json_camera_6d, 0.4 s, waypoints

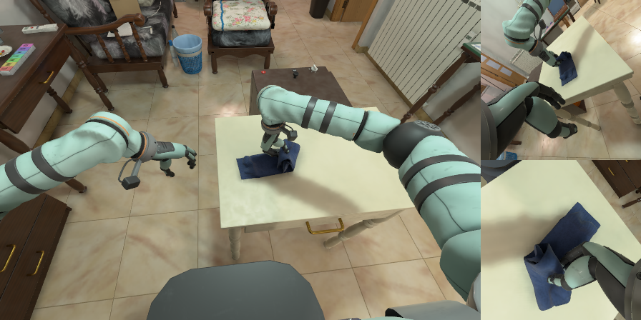R 135 -25 643, 70 34 63, -71 44 54, 5, tips 16 27 105, 18 46 105, 3 42 106. L -156 24 531, -1 56 83, -84 44 -31, 40, tips 12 -13 105, 18 -66 106, 3 -66 105. Base. Head -6 49. Camera 1354, 1 -55 -83
{"right": {"position": [0.135, -0.025, 0.643], "rotation": [0.097, 0.829, -0.550, -0.712, 0.444, 0.544], "gripper": 0.005, "thumb": [0.016, 0.027, 0.105], "index": [0.018, 0.046, 0.105], "middle": [0.003, 0.042, 0.106]}, "left": {"position": [-0.156, 0.024, 0.531], "rotation": [0.542, 0.702, -0.463, -0.840, 0.445, -0.310], "gripper": 0.040, "thumb": [0.012, -0.013, 0.105], "index": [0.018, -0.066, 0.106], "middle": [0.003, -0.066, 0.105]}, "base": [0.000, 0.000, 0.000], "head": [-0.103, 0.855]}

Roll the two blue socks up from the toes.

{"right": {"position": [0.137, -0.026, 0.641], "rotation": [0.096, 0.830, -0.550, -0.712, 0.443, 0.544], "gripper": 0.000, "thumb": [0.014, 0.026, 0.103], "index": [0.018, 0.058, 0.105], "middle": [0.003, 0.057, 0.106]}, "left": {"position": [-0.155, 0.024, 0.531], "rotation": [0.542, 0.702, -0.462, -0.840, 0.444, -0.310], "gripper": 0.040, "thumb": [0.013, -0.012, 0.105], "index": [0.018, -0.066, 0.106], "middle": [0.003, -0.065, 0.106]}, "base": [0.000, 0.000, 0.000], "head": [-0.103, 0.855]}
